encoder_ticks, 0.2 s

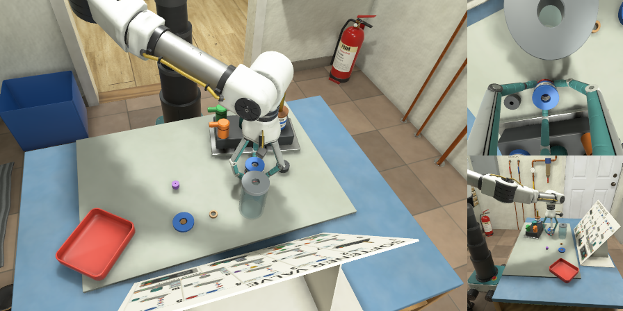R joints 69 3 -91 48 -105 75 8, 588 83 820, 0 0 -100, -77 -63 0, 41, tips 0 -26 199, 24 14 199, -23 14 199. Torso joints 463. Base. Camera 1053 -147 1484, -61 23 -76, 30 95 5
2837,2081,1011,2597,858,2900,2142,41,0,-26,199,24,14,199,-23,14,199,463,0,0,2048

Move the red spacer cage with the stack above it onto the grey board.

2835,2079,1011,2591,857,2898,2141,26,0,-21,198,18,10,198,-17,9,198,462,0,0,2048
